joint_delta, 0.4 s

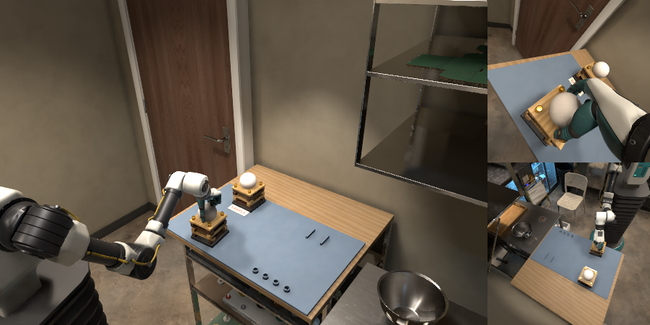R joints 33 7 86 11 -81 -7, 600 -264 132, 1 0 -100, 99 12 1, 85, tips 15 -3 124, 24 96 125, 6 96 125, -10 41 62, -22 39 57. Torso joints 443. Base. Camera -408 -855 983, 81 34 -48, 37 -93 -5

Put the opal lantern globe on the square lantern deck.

R528503533502440508499t500500500i500500500m500500500r500500503l501499503 B500500500
